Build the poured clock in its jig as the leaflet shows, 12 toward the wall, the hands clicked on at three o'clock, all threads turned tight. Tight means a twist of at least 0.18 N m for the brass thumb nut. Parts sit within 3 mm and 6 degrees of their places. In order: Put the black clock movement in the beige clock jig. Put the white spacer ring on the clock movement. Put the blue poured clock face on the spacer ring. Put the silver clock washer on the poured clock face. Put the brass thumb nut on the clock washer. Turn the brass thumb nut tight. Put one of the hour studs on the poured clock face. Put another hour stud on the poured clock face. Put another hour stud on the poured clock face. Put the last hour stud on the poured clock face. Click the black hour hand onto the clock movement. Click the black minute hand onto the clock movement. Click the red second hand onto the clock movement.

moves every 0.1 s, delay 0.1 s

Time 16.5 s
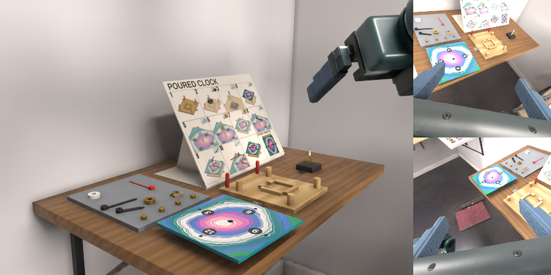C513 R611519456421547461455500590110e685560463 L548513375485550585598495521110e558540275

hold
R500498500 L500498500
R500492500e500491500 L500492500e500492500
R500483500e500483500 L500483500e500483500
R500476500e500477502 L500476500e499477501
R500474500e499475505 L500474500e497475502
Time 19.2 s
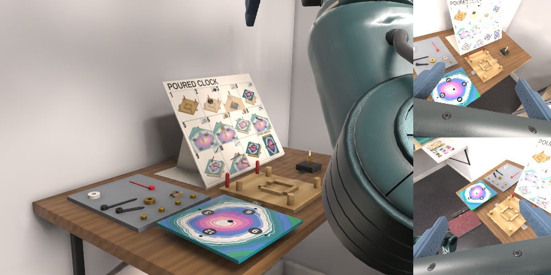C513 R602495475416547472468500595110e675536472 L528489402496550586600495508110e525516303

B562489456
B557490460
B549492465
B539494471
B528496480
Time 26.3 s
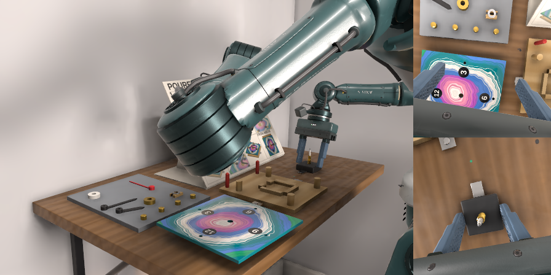C513 R575585525479595475424500565055e660530524 L504558444478595523573500568110e501523359

R498476498500502500500
R491474489500511500500
R484480478499520500500
R480488472500525501500e492516487
R479494471500527500500
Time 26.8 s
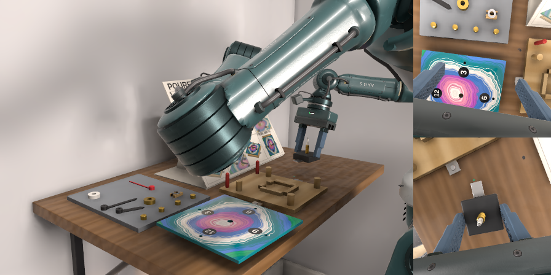C513 R571575519475595479439501579055e659529524 L504558444478595523573500568110e501523359

R479498470500529500500
R479498470500529500500
R480498469500528500500
R479497470500528500500
R480498470500529500500
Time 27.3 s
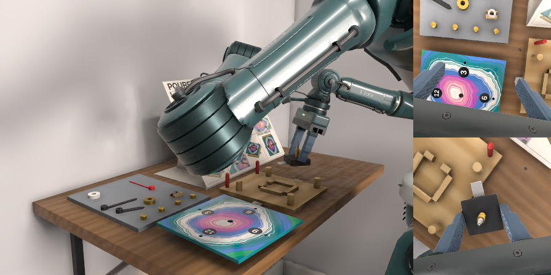C513 R560573504468595495485501599055e651540514 L504558444478595523573500568110e501523359

R480498470500529500500e470515481
R480497470500529500500e468508489
R480497471500528500500e465505492
R481497471500528500500e462501494
R482498473500527501500e461494503
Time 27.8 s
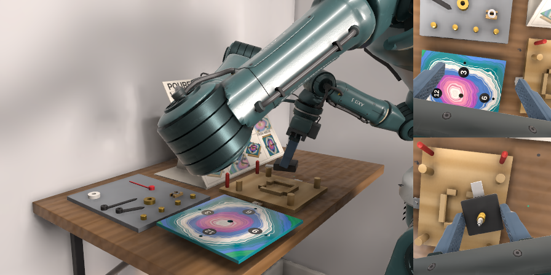C513 R551572489469595509531501595055e634547505 L504558444478595523573500568110e501523359

R486505478500522501500e467490508
R490514484500516500500e477492507
R495517492499508500500e488493508
R498515498e497493510
R501509500e500495507
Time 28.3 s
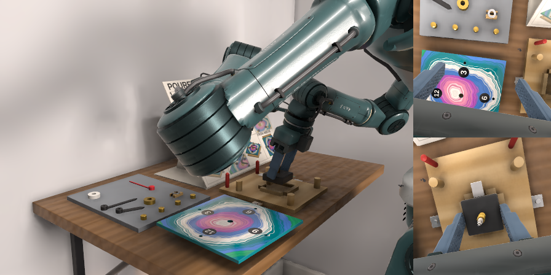C513 R544577479475595519562501579055e619544507 L504558444478595523573500568110e501523359

R501503500500500500500e500498503
hold
hold
R500500500
R500502500
R501504499e499496504
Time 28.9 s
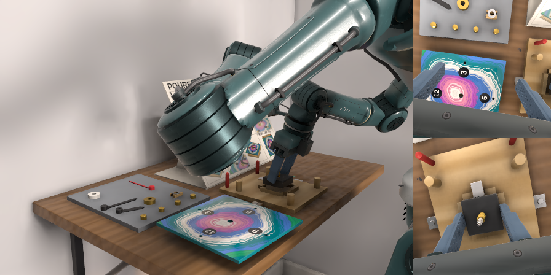C513 R544579479474595519562501579055e619543509 L504558444478595523573500568110e501523359

R501504499e498494507
R500504500499500500500e498494507
R500505500e498496506
R500505500e498496506
R500506501500500500500e498495506
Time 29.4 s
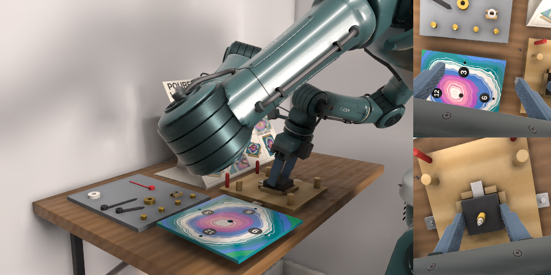C513 R545581478475595518562501579055e619541512 L505558444478595523573500568110e501523359

R500504501e498495505
Re498497503
hold
hold
hold
Re498498502
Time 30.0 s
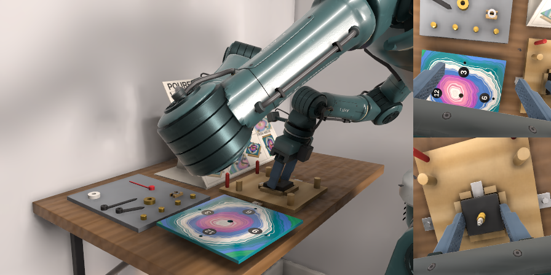C513 R545582479475595518562501579055e618539514 L505558444478595523573500568110e501523359

R499500500500500500521
Re498496503
R500500500
hold
hold
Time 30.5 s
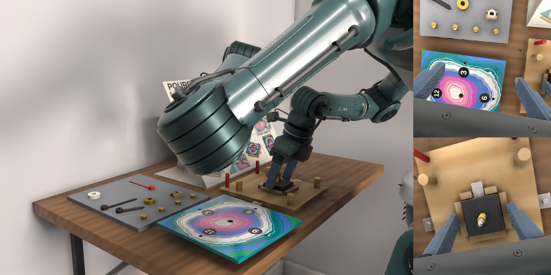C513 R545582479475595518562501579076e617538515 L504558444478595523573500568110e501522359

hold
R499487500e492490509 L489502503500500500460
R500472501e485478519 L477504507501500500460
R505460507e485466529 L462507512501500500460
R513457516500501500500e493457536 L453510515501500500460
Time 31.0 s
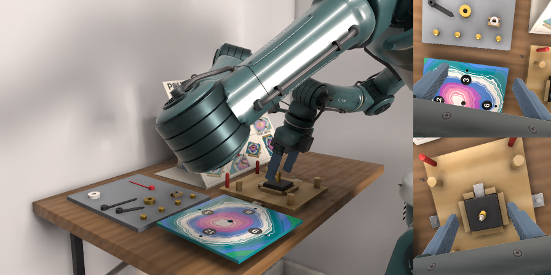C513 R545577479475595518562501579076e614533519 L500559445478595524573500568100e501522359

R524466530501501500500e515459538 L447510517501500501460
R534480542e541469534 L446510517501500501460
R540488547e557474529 L445510518501501501468
R541489549500500499500 L444511518
R540489548 L444511518
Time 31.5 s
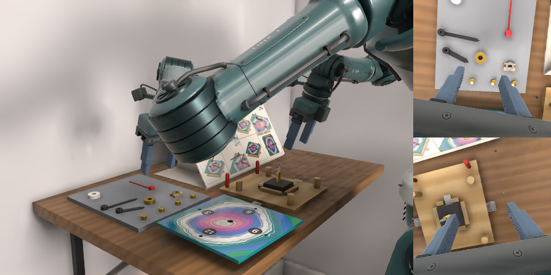C513 R560562498475595519562501578076e626515537 L470565454478594525574499568050e497521365

R538490546 L444511518501500501500
R534491541501500499500 L445510517501500502500
R529493534 L447510516
R520499523 L455511514
R511504513 L466513511501500501500
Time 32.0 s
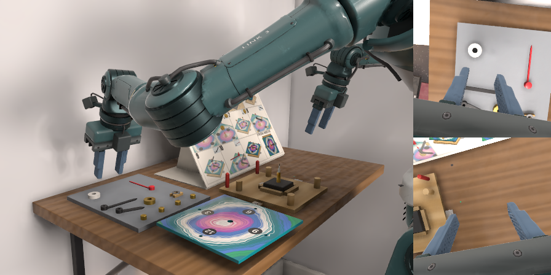C513 R576557518476595520562499578076e657501541 L444570462477594526574499568041e494520381

R505505506 L480514507
L492515503
R500500500 L498510501
hold
hold
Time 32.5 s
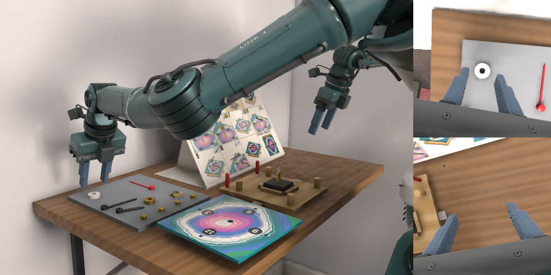C513 R579559522476595520562499578076e662499540 L434577465476593527574499568041e494520390

hold
L499506503
L497512505
L497515506
L497514505
L498512503
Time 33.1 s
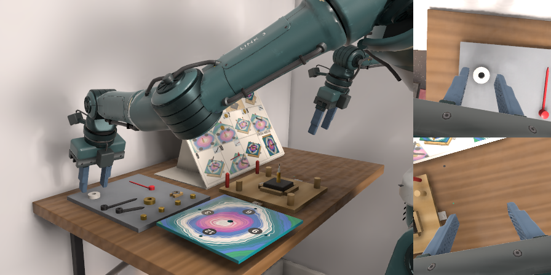C513 R579558522476595520562499578076e661499540 L433581466476593527574499568041e494520394

L499508501
L500504500
hold
hold
L500500500500500500460
hold
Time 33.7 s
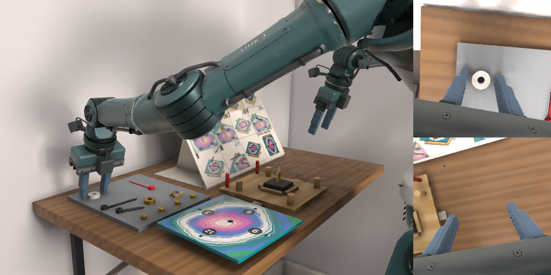C513 R579558521476595520562499578076e661499540 L433584467476593527574500568041e495521396

hold
hold
hold
hold
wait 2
L500487500
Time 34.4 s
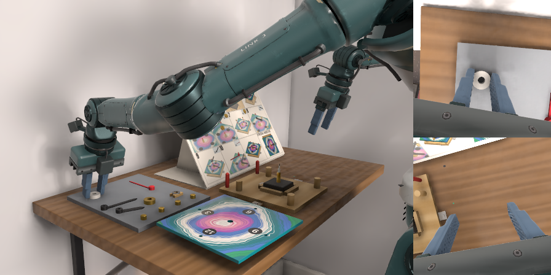C513 R579558521476595520562499578076e661499540 L433584467476593527574500568025e495521396

L503474500500501500500
L514465502500503500500
L529466504500505500500
L547477506500507500500e502506478
L559490507499508500500e507512480
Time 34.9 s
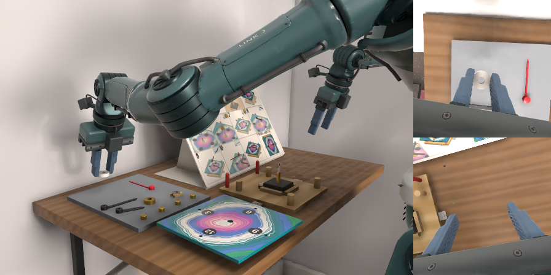C513 R579558522476595520562499578076e661499540 L441570468477593528577500564025e493519390

L564497508500509499500
L565498508500510499500
L565498508500510499500
L564498508500510499500
L565497508500510499500
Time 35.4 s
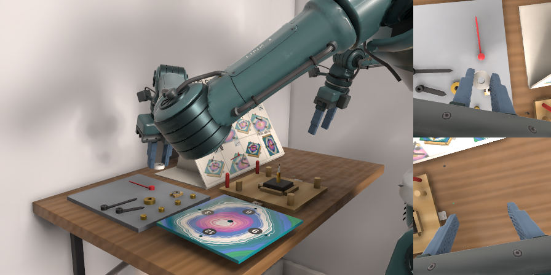C513 R579558521476595520562499578076e661499540 L474568473481593532587500550025e497525382

L565497508500510500500
L564497509500510500500
L564497508499509499500
L564497508500509499500
L563497508500510500500
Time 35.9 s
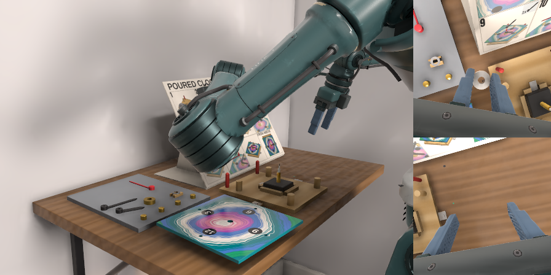C513 R579558522476595520562499578076e661499540 L508566477488593534594500534025e501530385

L562497508500510500500
L560496508500509499500
L552497507500508499500
L543498505500507500500
L529502503e504500514
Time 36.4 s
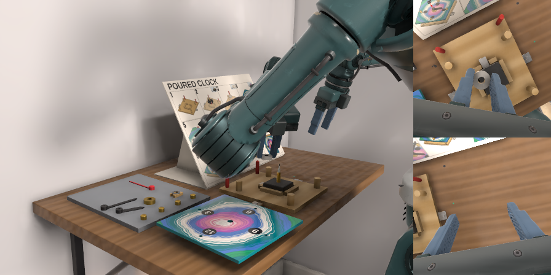C513 R579558522476595520562499578076e661499540 L538564482493593535598500519025e509536397

L516505502500502500500e498496508
L505505501
hold
hold
L500500500
hold
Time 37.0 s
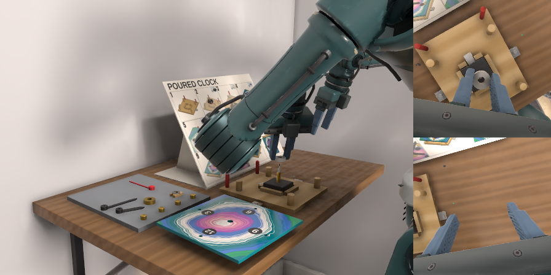C513 R579558521476595520562499578076e661499540 L544566482494593536599500516025e509536401

L500502500
L499505499
L499506499
L499506500
L500505500
L500506500
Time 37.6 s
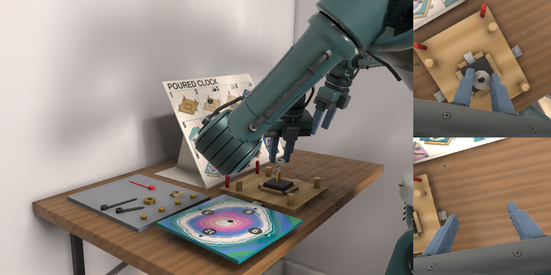C513 R579558521476595520562499578076e661499540 L544568482494593536599500516025e510537400

L500506500
L500506500
L500505500
L500505500
L500506500
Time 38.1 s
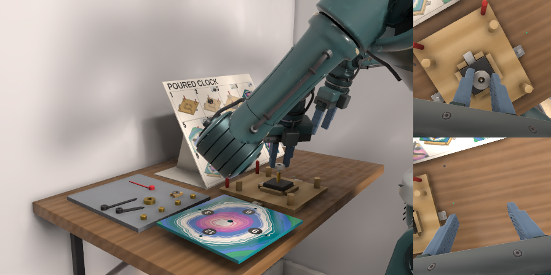C513 R579558522476595520562499578076e661499540 L544571482494593536599500516025e510537399

L500506500
L500506500
L500505500
L500505500
L500505500
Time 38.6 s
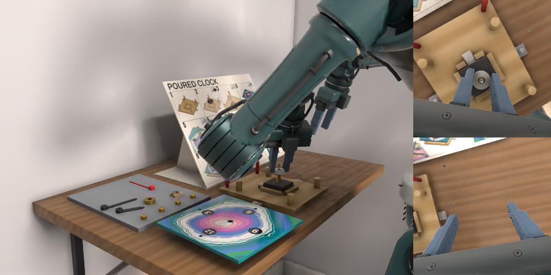C513 R579558522476595520562499578076e661499540 L544574482494593536599500516025e511538398

L500506500
L500506500
L500506500
L500506500
L500506500
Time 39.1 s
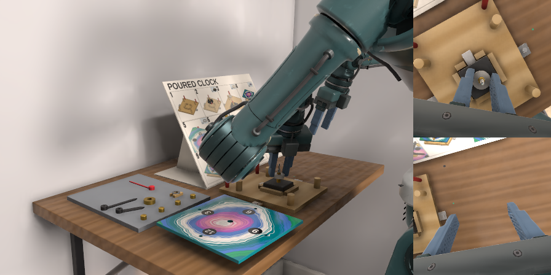C513 R579558522476595520562499578076e661499540 L544577482494593536599500516025e511539397

L501505500
L501505500
L500505500
hold
hold
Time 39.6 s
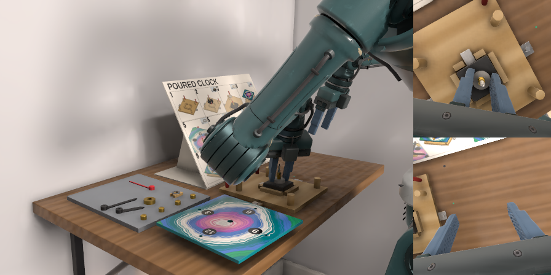C513 R579558522476595520562499578076e661499540 L544580482494593536599500516025e512539397

L500501500500500500515
hold
hold
hold
hold
